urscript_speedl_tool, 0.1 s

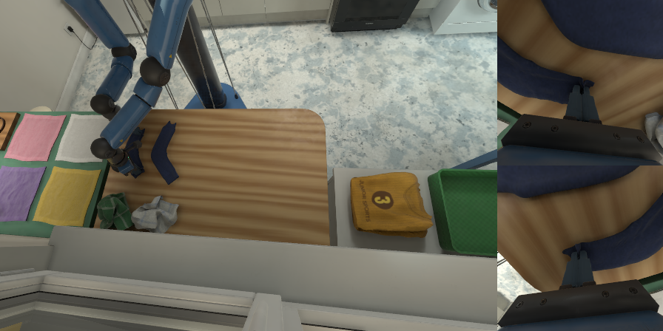R -631 875 483, 0 100 0, -30 0 -95, 3. L -601 874 291, -7 100 -5, 57 0 -82, 5. Base. Camera 1028, -11 94 32, 99 12 0

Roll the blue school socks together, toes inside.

speedl(in_tool([0.013, 0.000, -0.037, -0.10, 0.07, 0.00]), a=5) # right
rq_move(255) # right
speedl(in_tool([0.015, 0.005, -0.038, 0.03, 0.07, 0.00]), a=5) # left
rq_move(239) # left
set_base([0.000, 0.000, 0.00])
